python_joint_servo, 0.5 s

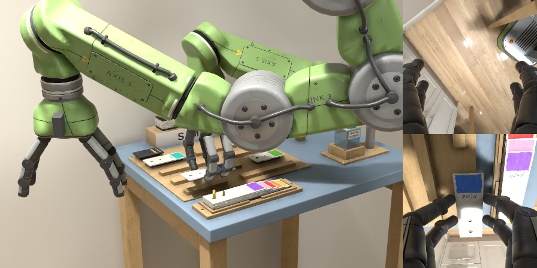R joints -31 -19 69 59 125 142 1, 422 11 894, 0 0 -100, -91 42 0, 38, tips 18 -27 147, 18 26 146, -18 27 146, -18 -27 146. L joints 26 -24 89 54 115 159 121, 443 350 987, 6 -6 -100, -83 -56 -2, 126, tips 18 74 147, 18 -74 147, -18 -74 147, -18 74 147. Torso joints 729. Base. Camera -223 914 1368, 56 -76 -34, -81 -58 -3
right.servo_j([-0.547, -0.324, 1.205, 1.036, 2.183, 2.470, 0.021])
right.gripper.move(0.038)
right.move_thumb(0.018, -0.027, 0.147)
right.move_index(0.018, 0.026, 0.146)
right.move_middle(-0.018, 0.027, 0.146)
right.move_ring(-0.018, -0.027, 0.146)
left.servo_j([0.449, -0.426, 1.558, 0.942, 2.008, 2.781, 2.111])
left.gripper.move(0.126)
left.move_thumb(0.018, 0.074, 0.147)
left.move_index(0.018, -0.074, 0.147)
left.move_middle(-0.018, -0.074, 0.147)
left.move_ring(-0.018, 0.074, 0.147)
torso.move(0.729)
base.move(0.000, 0.000, 0.000)

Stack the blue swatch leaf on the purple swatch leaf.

right.servo_j([-0.690, -0.516, 1.285, 1.188, 2.115, 2.556, 0.089])
right.gripper.move(0.034)
right.move_thumb(0.018, -0.026, 0.146)
right.move_index(0.018, 0.024, 0.146)
right.move_middle(-0.018, 0.024, 0.146)
right.move_ring(-0.018, -0.025, 0.146)
left.servo_j([0.448, -0.422, 1.555, 0.940, 2.008, 2.780, 2.113])
